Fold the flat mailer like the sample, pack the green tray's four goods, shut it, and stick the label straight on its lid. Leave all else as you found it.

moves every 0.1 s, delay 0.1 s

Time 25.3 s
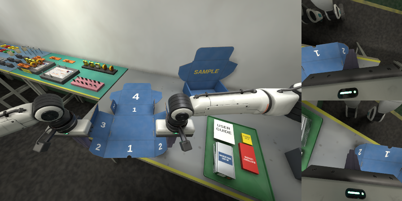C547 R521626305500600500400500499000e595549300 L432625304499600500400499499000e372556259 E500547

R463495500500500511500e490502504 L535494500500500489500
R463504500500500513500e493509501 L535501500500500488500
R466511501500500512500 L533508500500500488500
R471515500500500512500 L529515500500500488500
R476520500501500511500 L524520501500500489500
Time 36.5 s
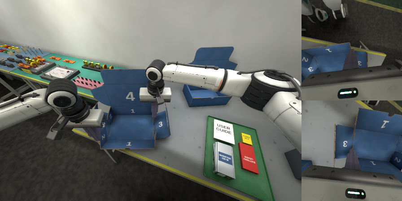C547 R506620341500600501400500499000e573546307 L444616310500600500400500499000e380558272 E500547

L500506528
L500509528
L500510527
L501509527
L501507526e511499512
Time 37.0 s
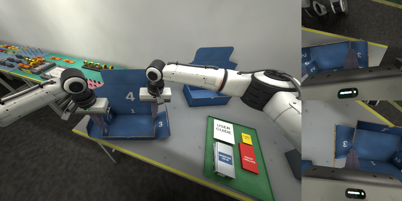C547 R506620341500600501400500499000e573546307 L444618324500600500400500499000e385560279 E500547

L501505522
L500506517
L500507513
L500507511
L500509508
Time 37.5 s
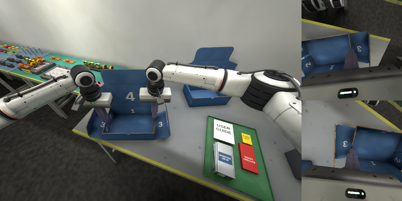C547 R506620341500600501400500499000e573546307 L445621334500600500400500499000e390560283 E500547

R501504502 L500510504
R500493502 L500508500
R498482502
R497483501e498487502
Re499493501
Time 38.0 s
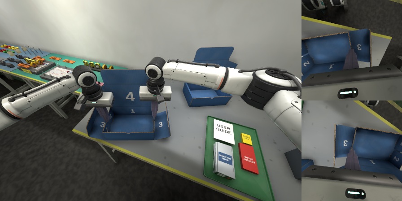C547 R506617341500600500400500500000e573545307 L445623336500600500400500499000e390561284 E500547

R500500501
hold
R500496501500500500540
R498477498500499500540
R501460496500498501540
